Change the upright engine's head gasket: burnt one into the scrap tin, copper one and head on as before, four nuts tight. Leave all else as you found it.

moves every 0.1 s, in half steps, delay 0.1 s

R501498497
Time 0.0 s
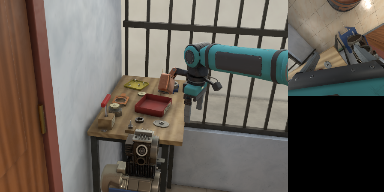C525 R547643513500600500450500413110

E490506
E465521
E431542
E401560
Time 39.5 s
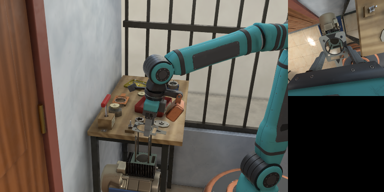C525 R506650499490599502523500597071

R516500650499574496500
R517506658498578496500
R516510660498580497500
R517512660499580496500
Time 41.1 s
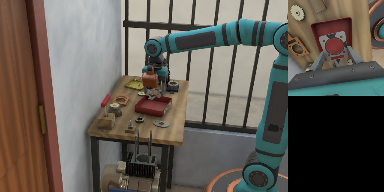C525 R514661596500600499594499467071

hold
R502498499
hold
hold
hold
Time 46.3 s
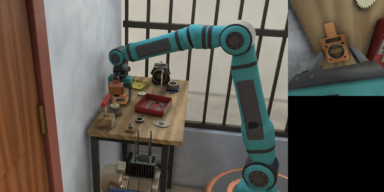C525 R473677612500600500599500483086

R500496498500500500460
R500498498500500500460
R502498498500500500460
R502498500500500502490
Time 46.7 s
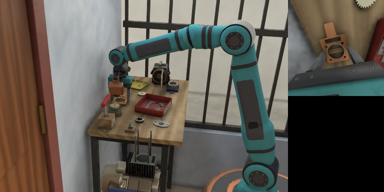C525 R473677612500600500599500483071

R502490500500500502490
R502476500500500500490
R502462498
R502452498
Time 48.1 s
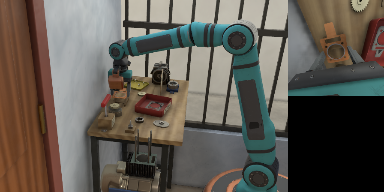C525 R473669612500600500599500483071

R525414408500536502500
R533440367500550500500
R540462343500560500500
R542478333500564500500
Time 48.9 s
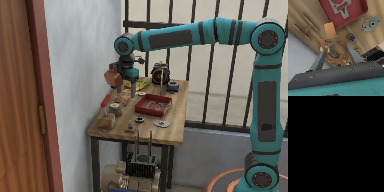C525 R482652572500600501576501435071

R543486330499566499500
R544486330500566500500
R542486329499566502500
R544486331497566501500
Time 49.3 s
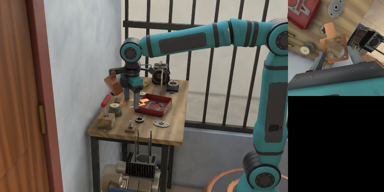C525 R489650544500600501546501411071

R544484330497566501500
R543486329498566499500
R543490335498564500500
R536512365498554500500
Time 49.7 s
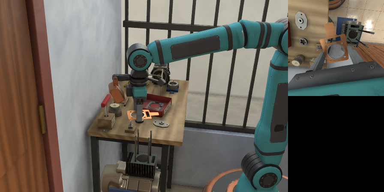C525 R496647516500600501510501401071

R525532402498540500500
R514534447
R507522475
hold
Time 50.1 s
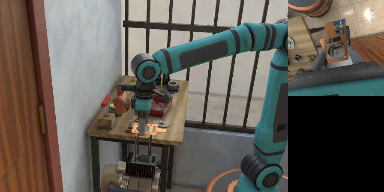C525 R501651498500600501484501401071

R502500500
hold
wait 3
R503498504
hold
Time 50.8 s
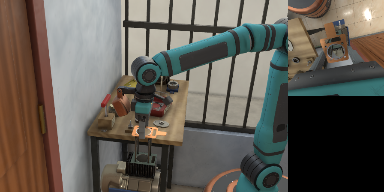C525 R501652497500600500483500401071

hold
hold
hold
R502502500
R502508500
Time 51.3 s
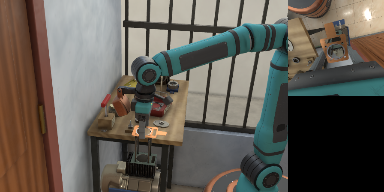C525 R501652497500600500483500401071

R502514500
R500516500
R500516502
R500516502
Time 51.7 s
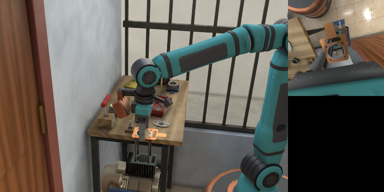C525 R501654497500600500483500401071

R500516502
hold
R502512502
hold
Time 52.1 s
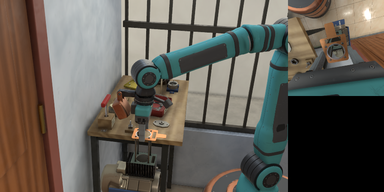C525 R501655497500600500483500401071

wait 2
R502524502
R502542502
R502556502
R502560502
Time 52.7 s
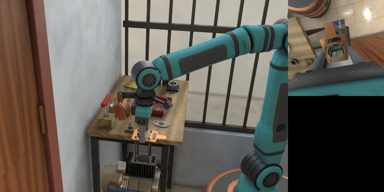C525 R501657497500600500483500401071

R502560502
R502560502
R502560502
R502556502
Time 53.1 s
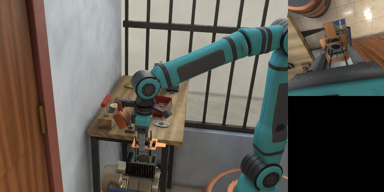C525 R501667497500600500483500401071

R502542502
hold
hold
R502512502
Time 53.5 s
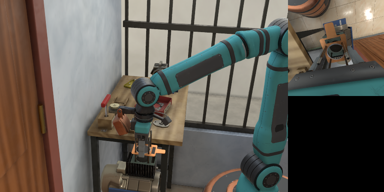C525 R501672497500600500483500401071

hold
hold
R502508502500500500513
hold
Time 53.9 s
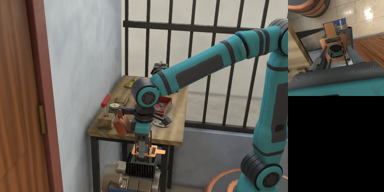C525 R501672497500600500483500401071

hold
R502500500
R502488500
R502474500
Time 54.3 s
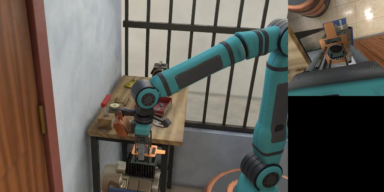C525 R501673497500600500483500401084

R502468502499500496500
R502474502498500486500
R504484501495500470475
R504492499492500453500
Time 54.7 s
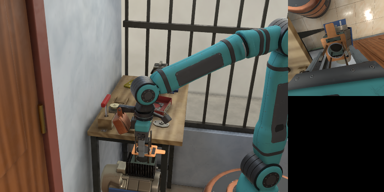C525 R502669497502600500483500401084

R506494499490500439500
R506492501488500431500
R506492501488500431500
R506492501489500435500
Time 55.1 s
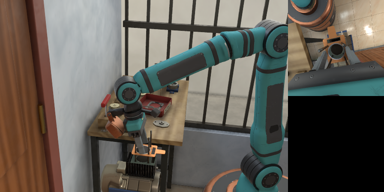C525 R502668497537593494483500401059

R506492501491500445500
R504494501493500461500
R504502501496500476500
R504518499498500488500
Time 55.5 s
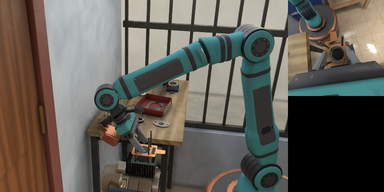C525 R503668497561579490483500401059

R502532500
R502540500
R500546502
R502548502
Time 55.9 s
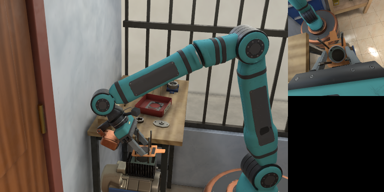C525 R503672497565575489483500401059

R502544502
R504538501
R504532501
R504528501
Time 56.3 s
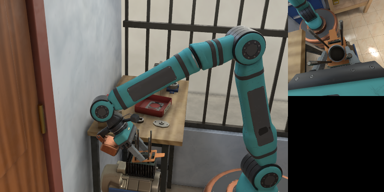C525 R502677497565575489483500401059

R504524501
hold
hold
hold
R504484501
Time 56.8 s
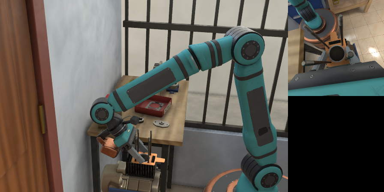C525 R503678497566575489483500401059

R504444499500500502509
R504392501
R504350501
R505334507
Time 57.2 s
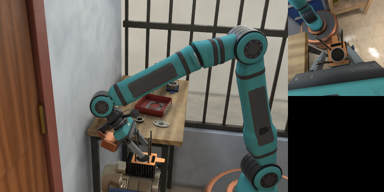C525 R503665497565575489483500401068

R505338517501496504500
R511372563501486508500
R517414611502474512500
R520454651500466514500
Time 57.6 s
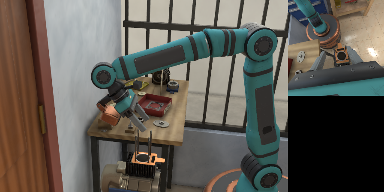C525 R503644502563577492487500401068

R522476669500462516500
R522488675499460518500
R523492676498458518500
R523492675497458518500
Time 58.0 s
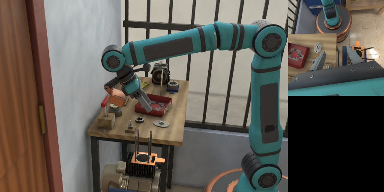C525 R507640529556583503508499400068

R521492675498458518500
R523492676497458518500
R521492675496458518500
R522492673495458517500
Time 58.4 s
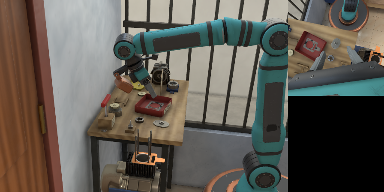C525 R510639557545588513531498405068

R522492671494458517500
R521492672492458518500
R520492671492458516500
R522492671491458516500
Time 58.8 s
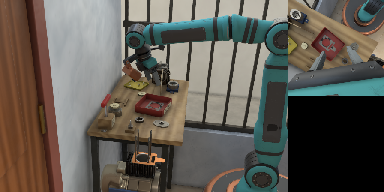C525 R513638586533593517552497415068

R523492670490458515500
R522492671489458514500
R522492670488458514500
R523490668488458513500
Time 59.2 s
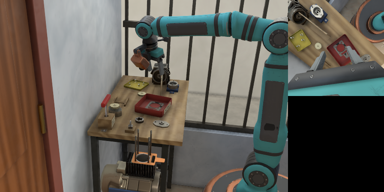C525 R517637617519597516573497432068

R523490668487460509500
R524490667486460509500
R523492667486460508500
R524492666485458510500
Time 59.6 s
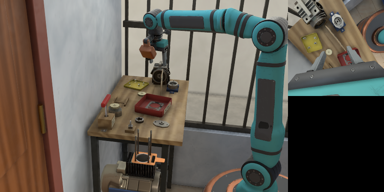C525 R520636641512599512585496448068

R525492665484458509500
R525492666485460505500
R524496659484462504500
R521518628488468502500
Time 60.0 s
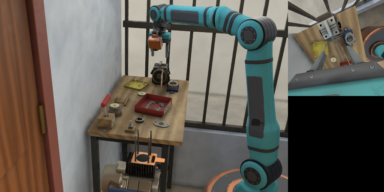C525 R524635669505600504595496470068

R517538589492478502500
R510538545496488501500
hold
hold
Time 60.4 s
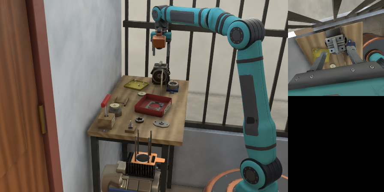C525 R526641684504600499598496483068

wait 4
R501496496
hold
hold
hold
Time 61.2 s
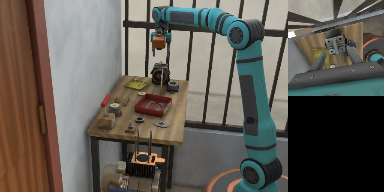C525 R526641684504600499598496483068

hold
R502516498500500500464
R502534500
R502548500
R502548500
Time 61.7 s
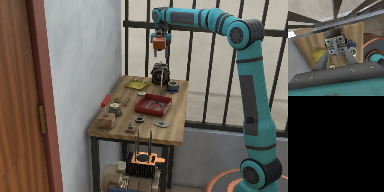C525 R526643684504600499598496483038

R502540498
R502530498
R502518498
hold
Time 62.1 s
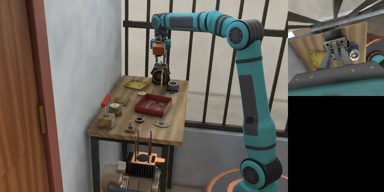C525 R526651684504600499598496483032

hold
hold
R504496497500500500468
hold
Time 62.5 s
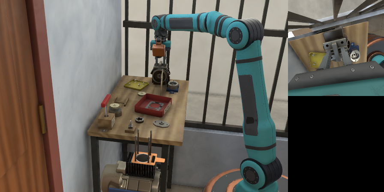C525 R526652684504600499598496483032

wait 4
R502492498
R502482498
R502470498
R502458498
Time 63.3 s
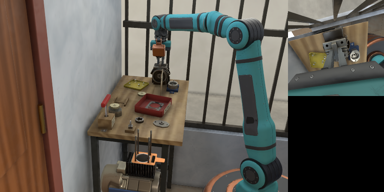C525 R526652684504600499598496483014

R502454498
R502454498
hold
R502478500
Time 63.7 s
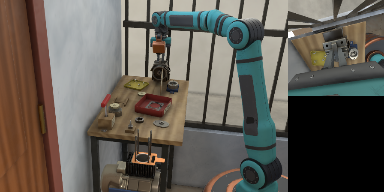C525 R526646684504600499598496483014

hold
hold
hold
R502454498
R502418498
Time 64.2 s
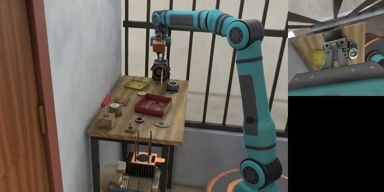C525 R526646684504600499598496483014

R502380498
R501364494
R499360480502494502500
R497366458502490502500
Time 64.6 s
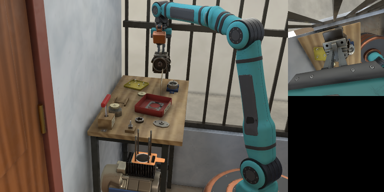C525 R526629684504600498598496483014

R493390424502482502500
R489418397502476500500
R484452375502470500500
R484474367502468502500
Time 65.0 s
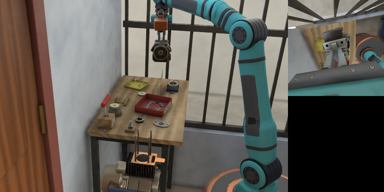C525 R525614674504600499600496491014

R484488363500468502500
R485492362500468500500
R483494361500468500500
R483494362500466500500
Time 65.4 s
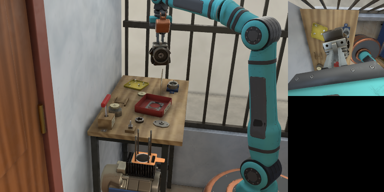C525 R522612652503600500599497510014

R484494360500466500500
R484492360500466500500
R483494362500466500500
R483494361500468500500
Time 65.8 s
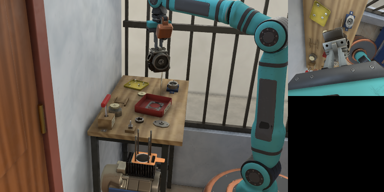C525 R518613629503600501596497529014

R484494361500468500500
R483492361500468500500
R482492362499466502500
R484492361499466502500
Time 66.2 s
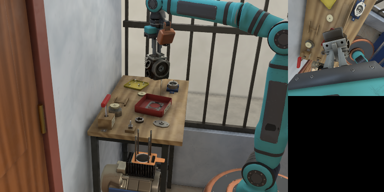C525 R515614606502600501589497546014

R483494363499466502500
R484494360500468500500
R482494361500468500500
R482494360500466500500
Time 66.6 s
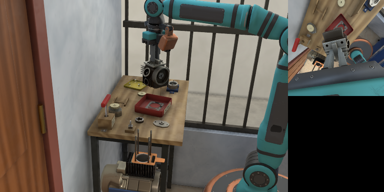C525 R512614583501600501578499563014

R484494361500466500500
R484494362500466500500
R482494361500468500500
R482494361498468501500
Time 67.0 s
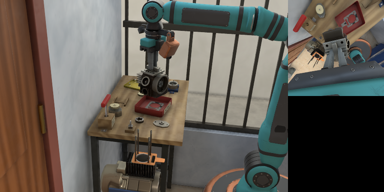C525 R509615560501600501565499576014

R482494362498466501500
R484494362498466501500
R484494361500466500500
R482496361500466500500
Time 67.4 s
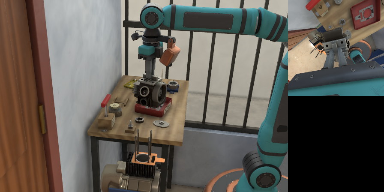C525 R506616534500600500547500588014

R482496361500466500500
R481498362500468500500
R483504365498468501500
R484514375498470501500
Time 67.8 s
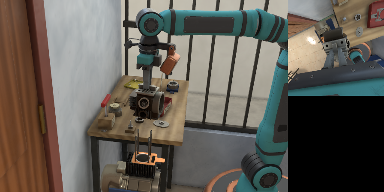C525 R503617511500600500529499596014

R489524410498478501500
R494530446500488500500
R498520480
hold
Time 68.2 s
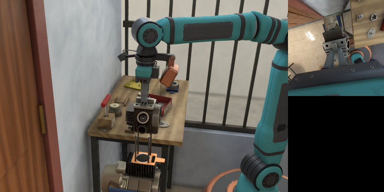C525 R501622497500600500518500598014

hold
hold
R500490502
hold
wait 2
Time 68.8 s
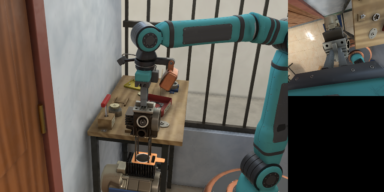C525 R501624497500600500517500599014

R503490504
hold
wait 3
R502494502
R503500504
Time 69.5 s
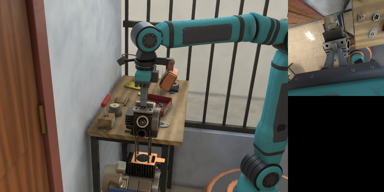C525 R501624497500600500517500599014

R503504504
R502506502
R502504502
R502504500
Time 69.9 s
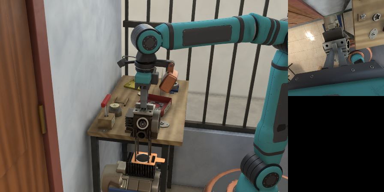C525 R501626497500600500517500599014

R502500502
hold
hold
hold
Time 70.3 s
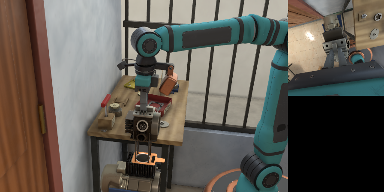C525 R501628497500600500517500599014

R502512502
R502534502
R502554502
R502558502
